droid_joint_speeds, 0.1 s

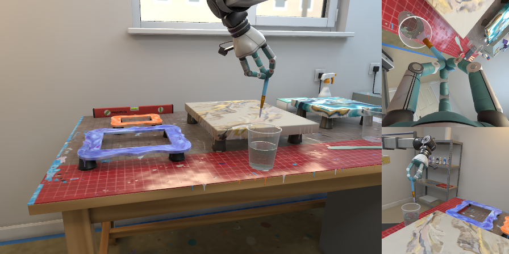R joints 46 162 162 -37 -83 82, 490 -675 298, -35 -50 -79, -47 -64 61, 6, tips 0 -9 143, 12 5 145, -11 2 144. Torso joints 810. Camera 248 147 369, 50 -82 -28, -85 -52 0

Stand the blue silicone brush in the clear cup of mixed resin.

[0.01, -0.014, -0.013, -0.01, 0.01, -0.01, 1.00, 0.000, 0.000, 0.000, 0.000, 0.000, 0.000, 0.000, 0.000, 0.000, 0.001]
